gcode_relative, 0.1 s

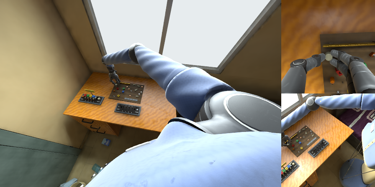R 983 -171 790, 0 0 -100, -73 -68 0, 13, tips 0 -19 176, 15 16 178, -15 16 178. Base. Head -30 53. Camera 125 -41 1666, 52 -30 -80, -50 -87 0

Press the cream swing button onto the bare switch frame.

G91 G1 X0.0 Y0.0 Z0.0 A0.0 B0.0 C0.0 S0.2
